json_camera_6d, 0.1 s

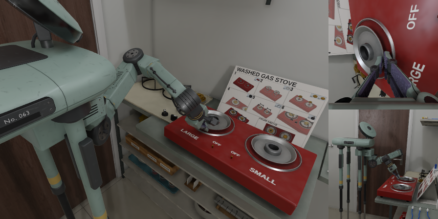R 172 72 861, 38 41 83, -50 85 -19, 4. Base. Camera 1459, 3 -85 -53
{"arm": {"position": [0.172, 0.072, 0.861], "rotation": [0.777, 0.341, -0.530, -0.499, 0.847, -0.186], "gripper": 0.004}, "base": [0.000, 0.000, 0.000]}

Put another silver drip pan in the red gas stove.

{"arm": {"position": [0.172, 0.070, 0.860], "rotation": [0.777, 0.347, -0.526, -0.500, 0.847, -0.180], "gripper": 0.015}, "base": [0.000, 0.000, 0.000]}
